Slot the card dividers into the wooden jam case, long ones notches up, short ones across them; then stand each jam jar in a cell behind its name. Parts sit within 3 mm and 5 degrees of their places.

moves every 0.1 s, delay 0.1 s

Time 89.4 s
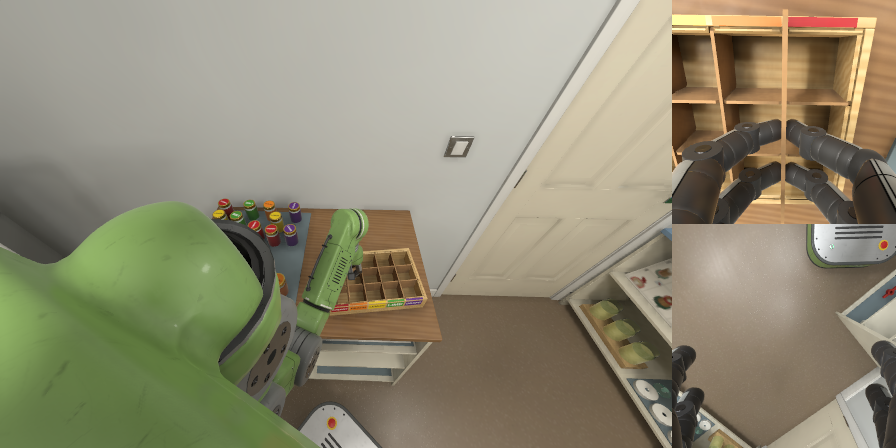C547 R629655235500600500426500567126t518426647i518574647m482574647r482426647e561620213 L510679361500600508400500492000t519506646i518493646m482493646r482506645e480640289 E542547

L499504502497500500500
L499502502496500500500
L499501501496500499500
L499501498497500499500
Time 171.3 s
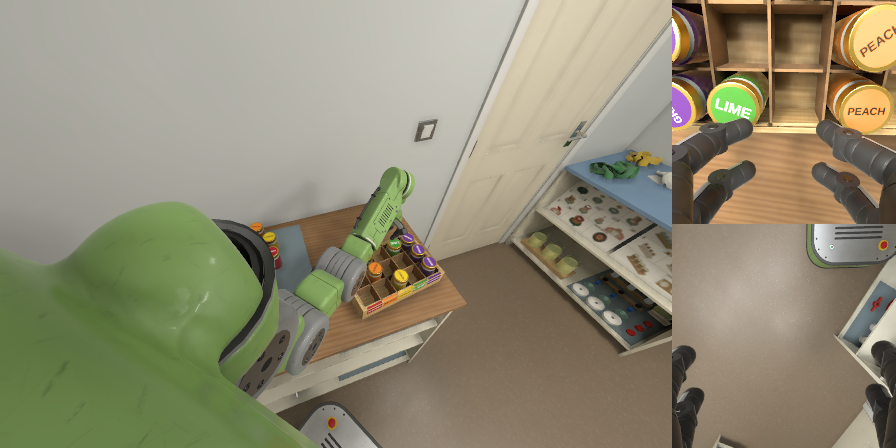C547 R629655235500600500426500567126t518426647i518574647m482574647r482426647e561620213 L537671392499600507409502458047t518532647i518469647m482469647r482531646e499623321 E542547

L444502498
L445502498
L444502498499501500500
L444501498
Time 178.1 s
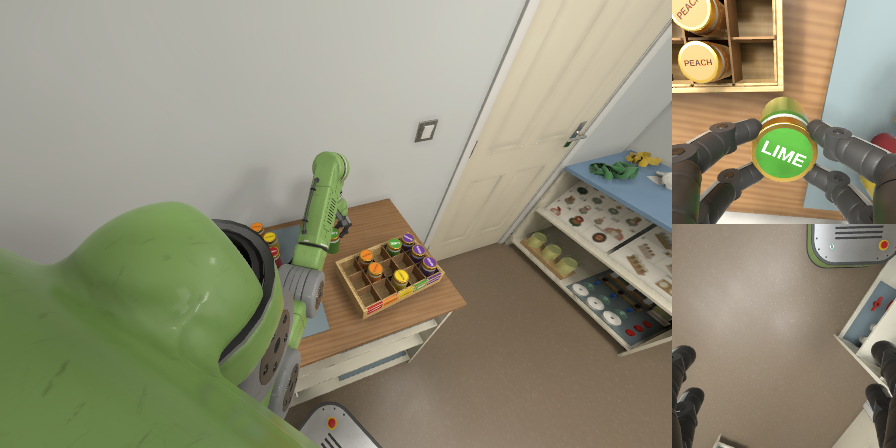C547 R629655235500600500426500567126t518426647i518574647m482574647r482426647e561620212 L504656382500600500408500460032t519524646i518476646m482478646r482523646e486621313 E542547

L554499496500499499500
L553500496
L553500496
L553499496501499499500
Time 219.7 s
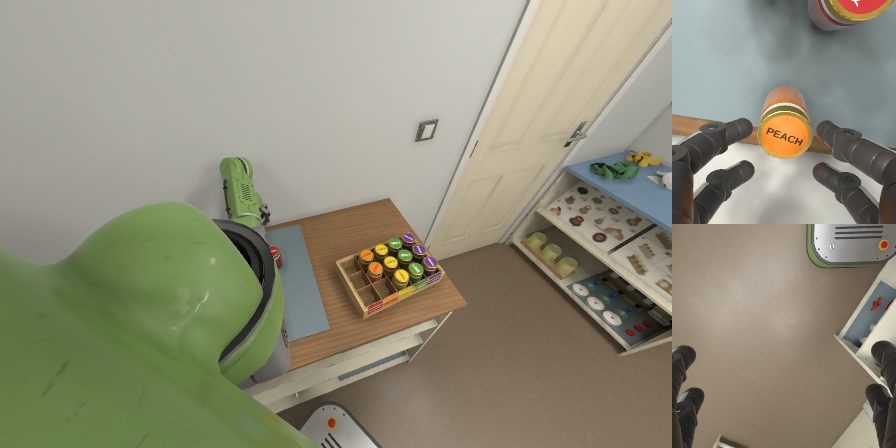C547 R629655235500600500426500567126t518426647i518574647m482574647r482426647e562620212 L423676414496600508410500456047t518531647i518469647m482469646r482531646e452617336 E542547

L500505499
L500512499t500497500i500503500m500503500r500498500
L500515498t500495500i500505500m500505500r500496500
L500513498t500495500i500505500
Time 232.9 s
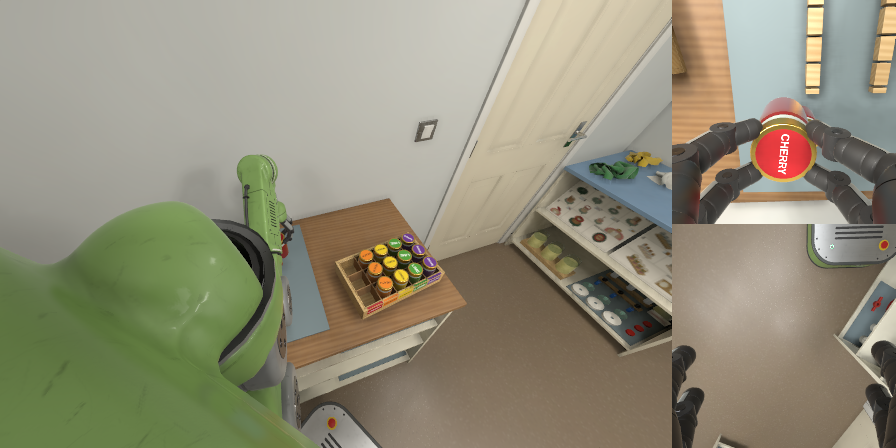C547 R629655235500600500426500567126t518426647i518574647m482574647r482426647e561620213 L460653374500600501404500472031t519523646i518476646m482476646r482523646e470617302 E542547

L552499487500496500500e515501487
L552499487500496499500e513502489
L551499486500496499500e512503492
L551499486500496499500e512501493
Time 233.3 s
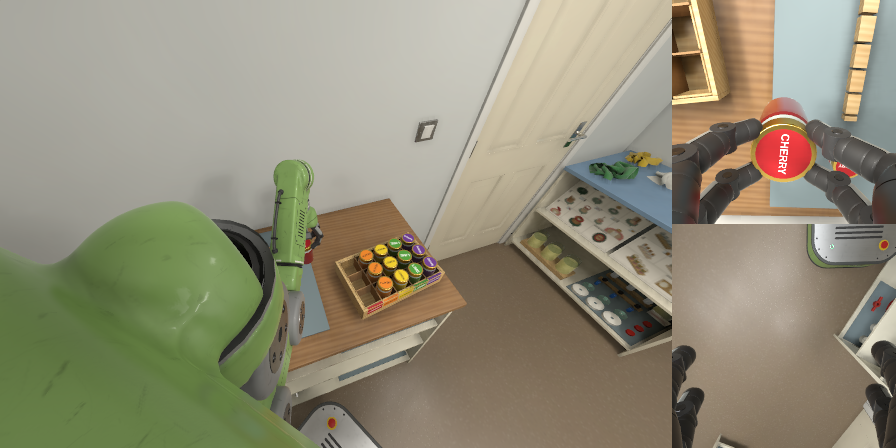C547 R629655235500600500426500567126t518426647i518574647m482574647r482426647e561620213 L482653369499600501406499466031t519523646i518476646m482476646r482523646e476618297 E542547

L551499486500496499500e512500495
L551499486500496499500e512499497
L551499487499497499500e513500500
L551500487500497499500e514501502
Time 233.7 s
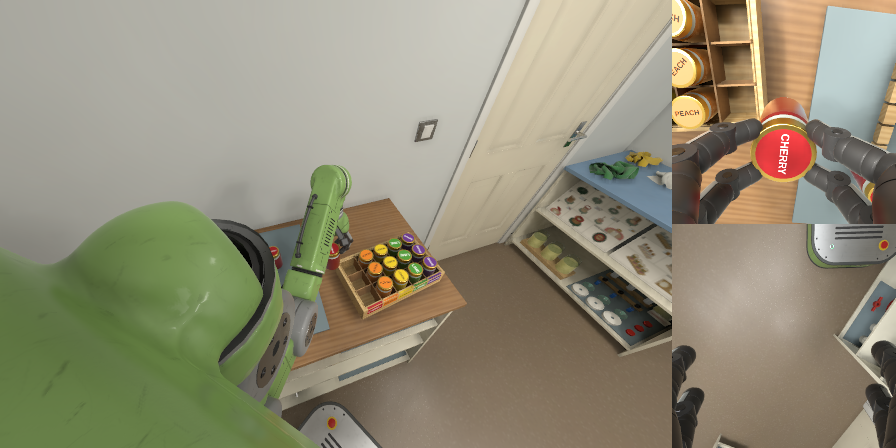C547 R629655235500600500426500567126t518426647i518574647m482574647r482426647e561620213 L504653364499600501408499461031t519523646i518476646m482476646r482523646e481618296 E542547

L549502487500496499500e514502502
L539507489500497499500e511505502
L526511492500498499500
L512508496
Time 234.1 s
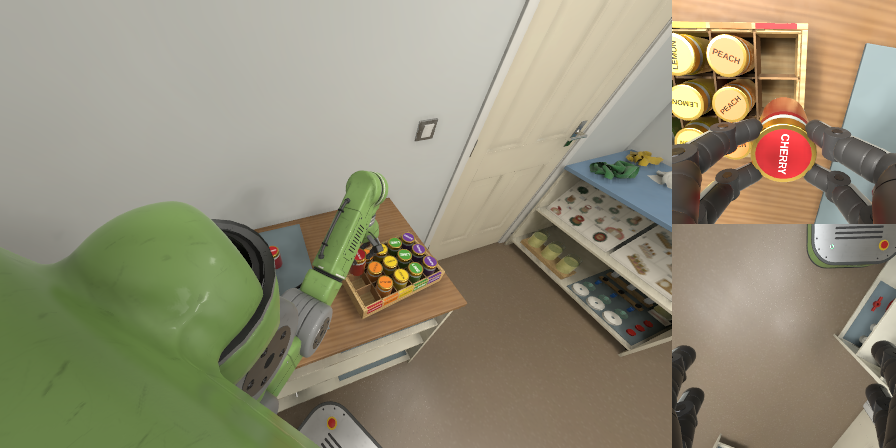C547 R629654235500600500426500567126t518426647i518574647m482574647r482426647e561619213 L521655359499600501410499457031t519523646i518476646m482476646r482523646e486619296 E542547

hold
hold
L499499499500500499500
hold
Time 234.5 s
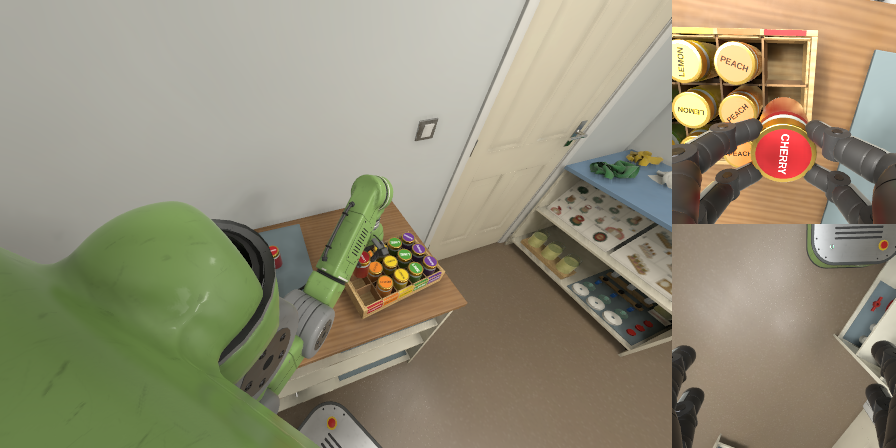C547 R629654235500600500426500567126t518426647i518574647m482574647r482426647e561619213 L522656359500600501410500457031t519523646i518476646m482476646r482523646e486620296 E542547

hold
hold
hold
L498499499
L498499500
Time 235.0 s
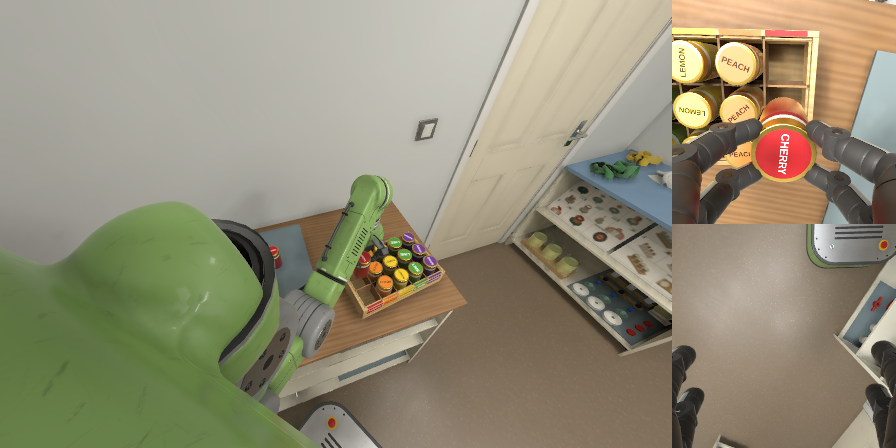C547 R629654235500600500426500567126t518426647i518574647m482574647r482426647e561619213 L522656359500600500410500457031t519523646i518476646m482476646r482523646e486621296 E542547

Li500524490
hold
hold
L499507498e499501498
L499516497
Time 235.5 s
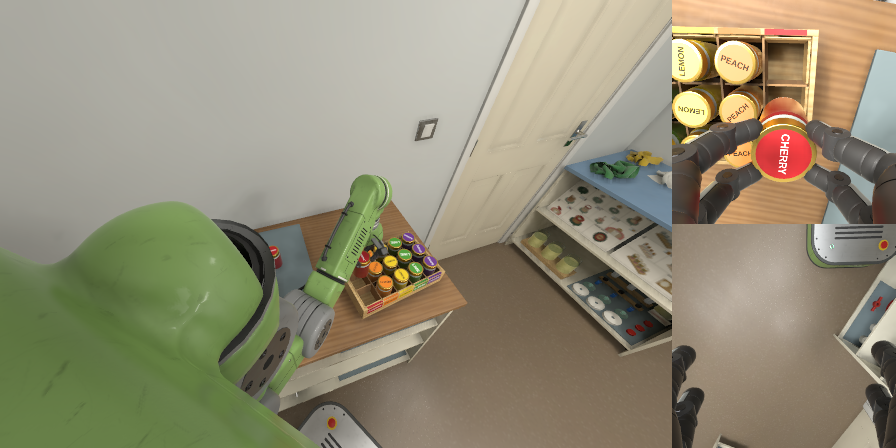C547 R629654235500600500426500567126t518426647i518574647m482574647r482426647e561619213 L522656360500600501410500457030t519523646i518476646m482477646r482523646e486621296 E542547

L499524498e497509495
L499526499
L499526499
L499525499
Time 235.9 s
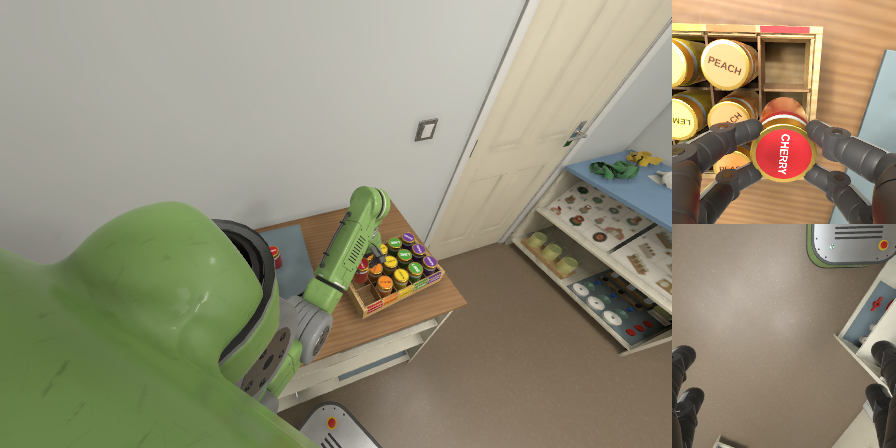C547 R629654235500600500426500567126t518426647i518574647m482574647r482426647e561620213 L522668359500600500410500457030t519523646i518476646m482477646r482523646e485626294 E542547

L499525499
L499526499
L499520499
L499512499
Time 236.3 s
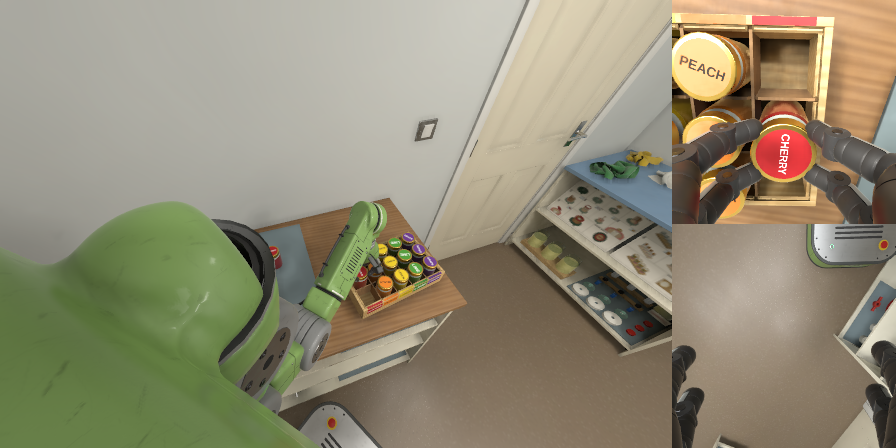C547 R629654235500600500426500567126t518426647i518574647m482574647r482426647e561619213 L522679359500600500410500457030t519523646i518476646m482477646r482523646e484632293 E542547

L499505499
L500501499t500488496i500519493m500517494r500482494
Lt500496499i500506499m500506499r500494499
Lt500501500i500499500m500499500r500501500
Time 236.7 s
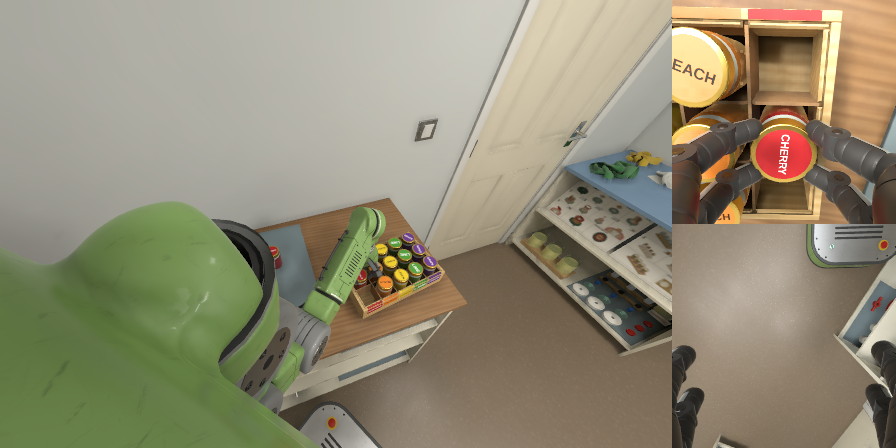C547 R629654235500600500426500567126t518426647i518574647m482574647r482426647e561620213 L522681359500600501410500457031t519523646i518476646m482476646r482523646e484633293 E542547

Lt500501500i500499500m500499500r500501500
L499501499t500501500i500499500m500499500r500501500
Lt500502500i500499500m500499500r500501500
Li500499500m500499500
Li500499500m500499500r500501500
hold
Lm500498500
hold
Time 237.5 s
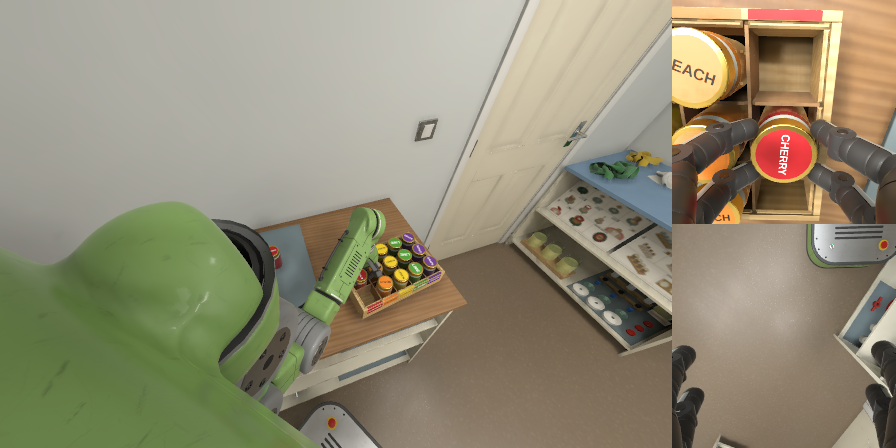C547 R629654235500600500426500567126t518426647i518574647m482574647r482426647e561620213 L522681359500600501410500457038t519527646i518473646m482474646r482527646e484633293 E542547

L500497499
L500485499
L496473501t500502500i500498500m500496500r500502500
L478473506t500504500i500496500r500504500
L458482511501500500500
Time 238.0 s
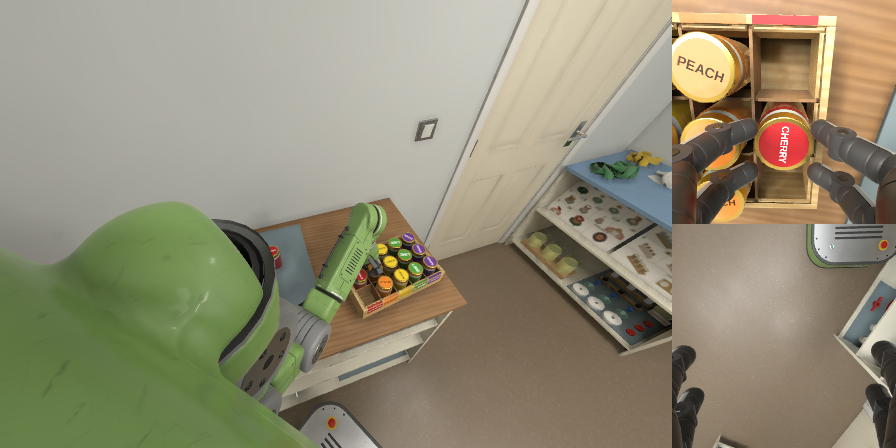C547 R629654235500600500426500567126t518426647i518574647m482574647r482426647e561619213 L520674360500600501410501457040t519528646i518472646m482471646r482528646e483629293 E542547

L447492513501500501500r500503500e487493496
L444497514501500502500e487495497
L444500515502500502500t499501500e489497499
L445502515m500499500e490499501
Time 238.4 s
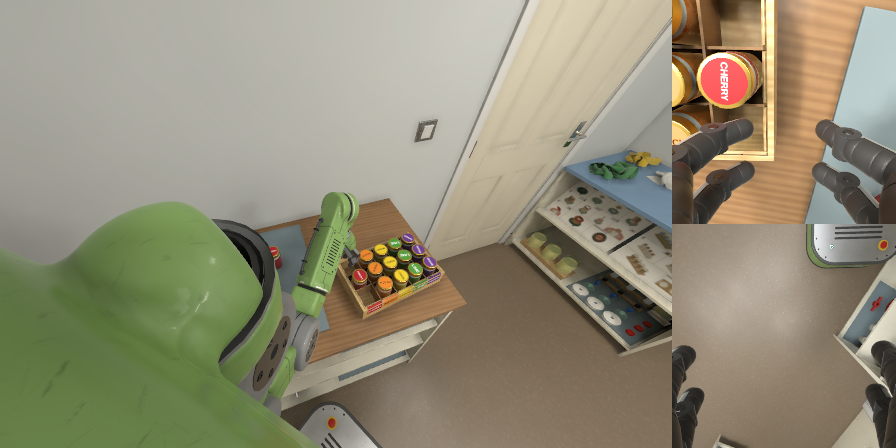C547 R629655235500600500426500567126t518426647i518574647m482574647r482426647e561620213 L499672365500600502410501457046t519531646i518469646m482469646r482531646e478628292 E542547

L445502515502500502500e490499504
L445501515502500502500e490500506
L445501515502500502500e490500508
L444501514502500502500e489499511
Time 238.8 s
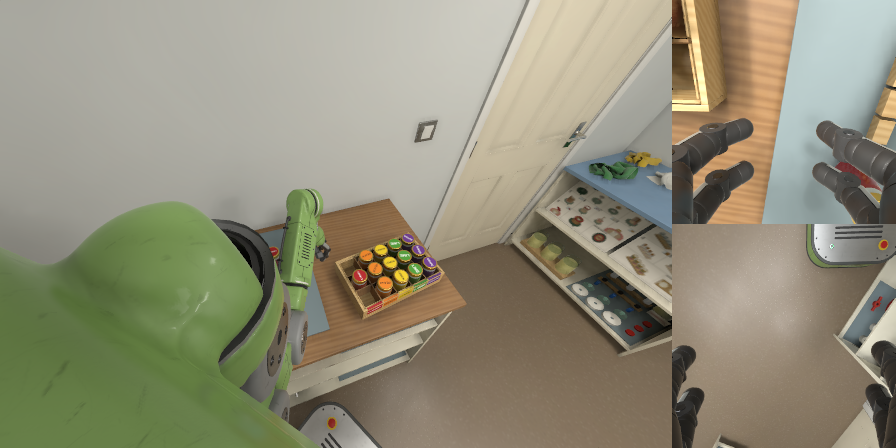C547 R629655235500600500426500567126t518426647i518574647m482574647r482426647e561621213 L475673372499600505410501457046t518531646i518469646m482468646r482531646e473628295 E542547

L444502514502500502500e488499512
L444502515502500501500e486498515
L444501515502500502500e484497517
L445501515503500502500e483496517
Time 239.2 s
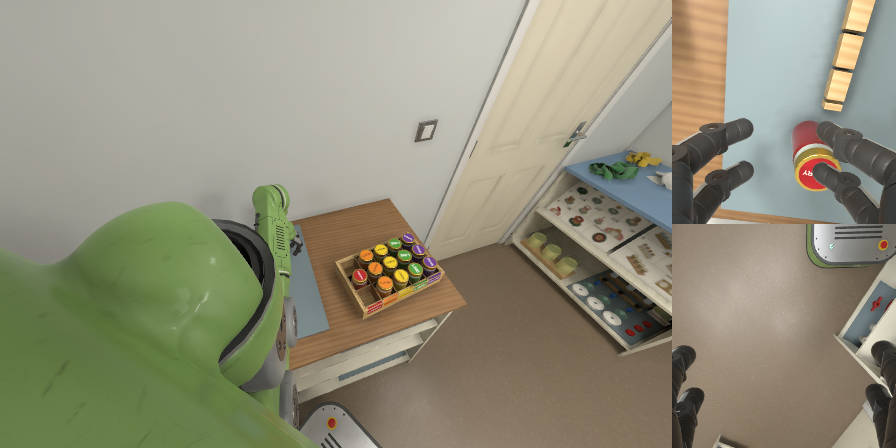C547 R629655235500600500426500567126t518426647i518574647m482574647r482426647e561620213 L452673378498600507410501457046t518531646i518469646m482468646r482531646e467627301 E542547

L445501515
L445501514502500502500
L444500515503500502500
L444501515
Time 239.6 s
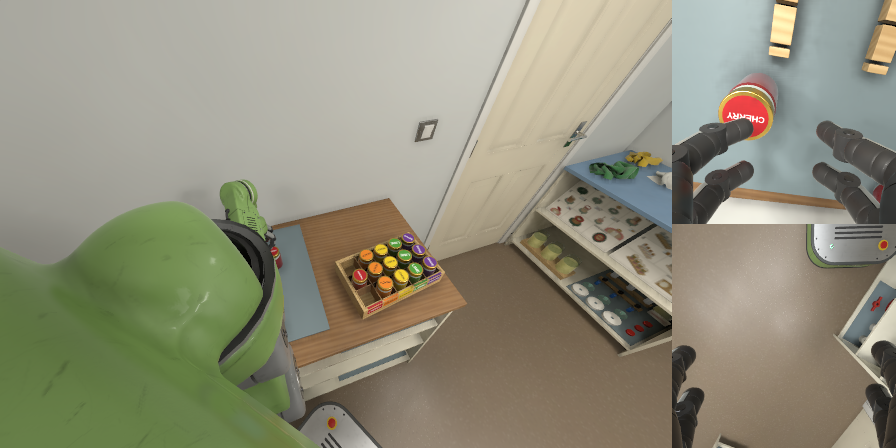C547 R629655235500600500426500567126t518426647i518574647m482574647r482426647e561620213 L429674385496599509410500457046t518531646i518469646m482468646r482531646e458624309 E542547

L445501514503499502500
L445501514
L445500515503500502500
L445500515
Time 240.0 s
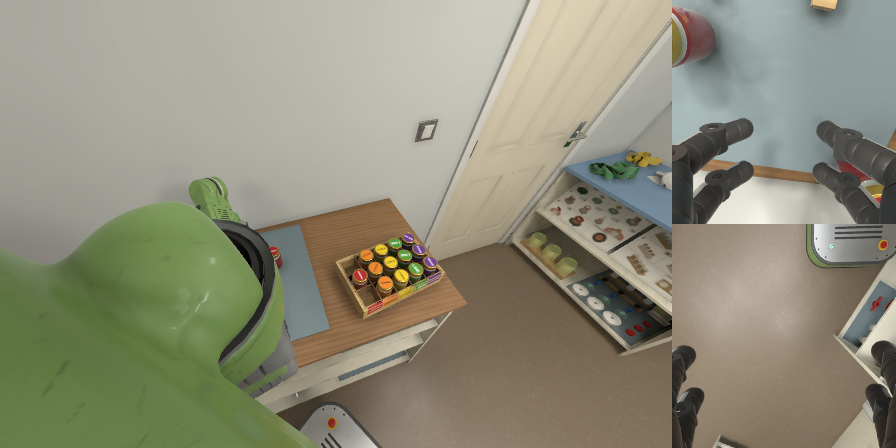C547 R630655235500600500426500567126t518426647i518574647m482574647r482426647e562620213 L405675391495599512410501456046t518531646i518469646m482468646r482531646e446619319 E542547

L445500514503500502500
L446499514503500502500
L454499512503500502500
L464499509
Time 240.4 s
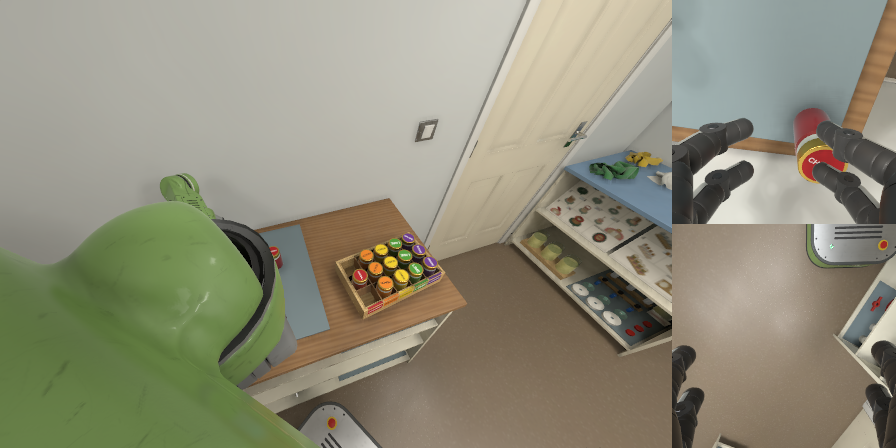C547 R630655235500600500426500567126t518426647i518574647m482574647r482426647e562620212 L382676397494599514410500457046t518531646i518469646m482468646r482531646e432609328 E542547

L481499505
hold
L500499499
hold
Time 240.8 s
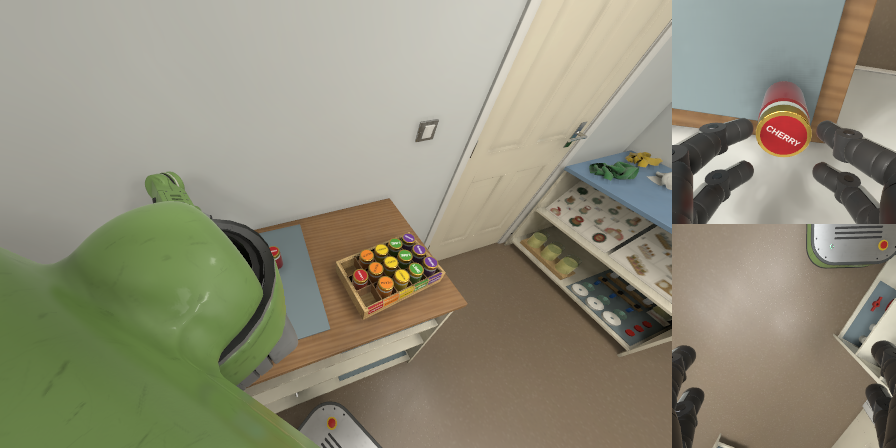C547 R630655235500600500426500567126t518426647i518574647m482574647r482426647e562620212 L376676399493599515410500457046t518531646i518469646m482468646r482531646e429605330 E542547

L500500499
L500505500
L500511500t500498500i500502500m500502500r500498500
L500514500t500496500i500505500m500504500r500495500
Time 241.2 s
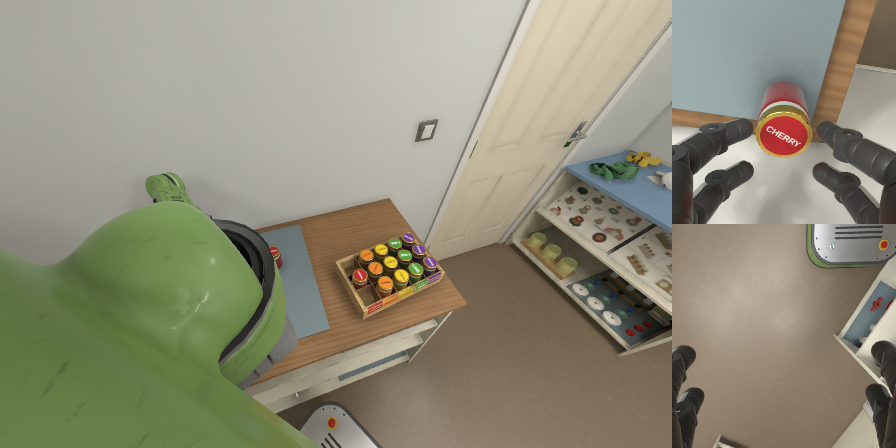C547 R630655235500600500426500567126t518426647i518574647m482574647r482426647e562620213 L375677400492599515410500457046t518531646i518469646m482468646r482531646e428606331 E542547

L500513499501500500500t500496500
L500507499t500496500i500504500m500504500r500495500
L500503498t500496500i500501500m500504500r500495500
Lt500501500i500499500m500504501
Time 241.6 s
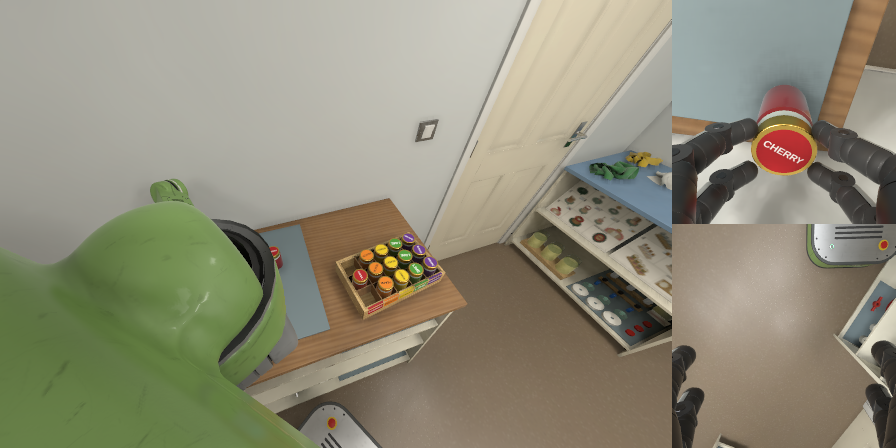C547 R630655235500600500426500567126t518426647i518574647m482574647r482426647e562620212 L375682400493598516410500457038t518527646i518473646m482473646r482526646e428606331 E542547

L500501499m500503501r500496500
Lt501500500m500499500r500499500
L500499499t500492498i500510497m500509497r500491497
Lt500487496i500518495m500516494r500483494
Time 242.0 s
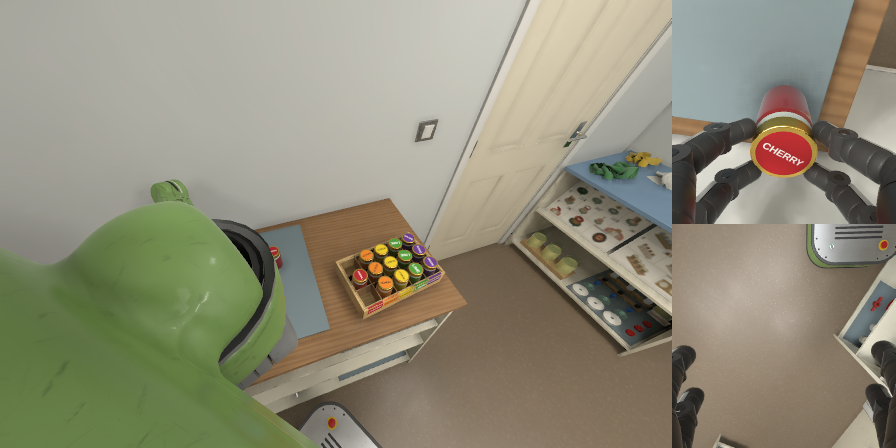C547 R630655235500600500426500567126t518426647i518574647m482574647r482426647e562620213 L375683400493598516410500457040t518527646i518472646m482475646r482524647e427606331 E542547

L501495498t500489497i500516496m500514496r500485495
L502482498t500488497i500518495m500515495r500484495
L504468498i500519494m500516495r500483494
L513457496t500488496
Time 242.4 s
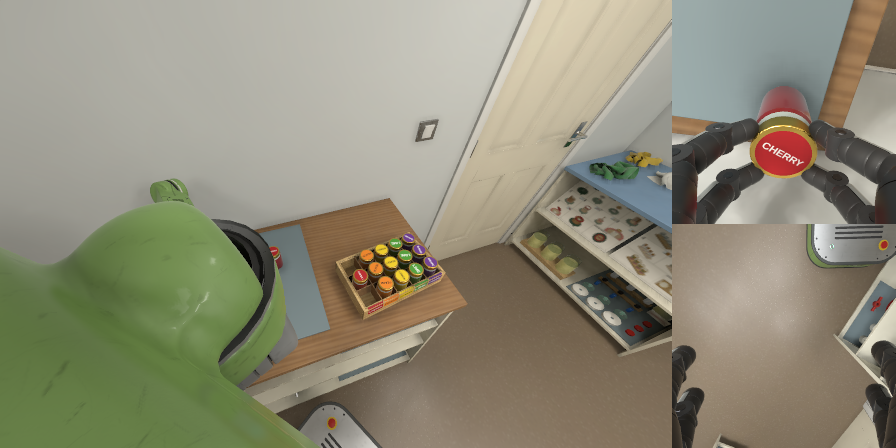C547 R630655235500600500426500567126t518426647i518574647m482574647r482426647e562620212 L376679399492598516410500457035t519525646i518474646m482477645r482521646e429607329 E542547

L524453493t500486495i500521493m500518494r500481493
L536458491t500484495i500524492m500520493r500479492
L545467491i500525491m500521492r500478491
L551479489
